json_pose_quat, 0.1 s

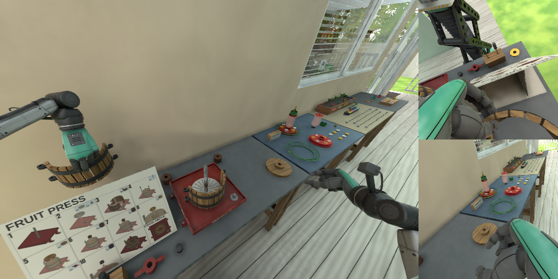R 397 -393 269, 59 48 -65, 64 -77 1, 19, tips 15 23 124, 15 71 126, 7 44 74, -10 40 66, -21 39 60. L 465 419 315, 15 34 -93, 75 58 33, 7, tips 15 -34 125, 23 -55 125, 6 -56 126, -10 -42 56, -22 -42 51. Base. Camera 93 -5 675, 81 -5 -58, -6 -100 0
{"right": {"position": [0.397, -0.393, 0.269], "rotation": [0.139, -0.853, -0.311, -0.397], "gripper": 0.019, "thumb": [0.015, 0.023, 0.124], "index": [0.015, 0.071, 0.126], "middle": [0.007, 0.044, 0.074], "ring": [-0.010, 0.040, 0.066], "little": [-0.021, 0.039, 0.060]}, "left": {"position": [0.465, 0.419, 0.315], "rotation": [0.006, -0.420, -0.888, -0.188], "gripper": 0.007, "thumb": [0.015, -0.034, 0.125], "index": [0.023, -0.055, 0.125], "middle": [0.006, -0.056, 0.126], "ring": [-0.010, -0.042, 0.056], "little": [-0.022, -0.042, 0.051]}, "base": [0.000, 0.000, 0.000]}

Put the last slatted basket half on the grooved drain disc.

{"right": {"position": [0.397, -0.394, 0.269], "thumb": [0.016, 0.023, 0.124], "middle": [0.007, 0.044, 0.073], "little": [-0.021, 0.039, 0.059]}, "left": {"position": [0.472, 0.381, 0.358], "rotation": [0.021, -0.351, -0.917, -0.187], "gripper": 0.000, "thumb": [0.016, -0.056, 0.116], "index": [0.021, -0.046, 0.121], "middle": [0.006, -0.045, 0.120], "ring": [-0.011, -0.042, 0.056], "little": [-0.021, -0.041, 0.052]}}
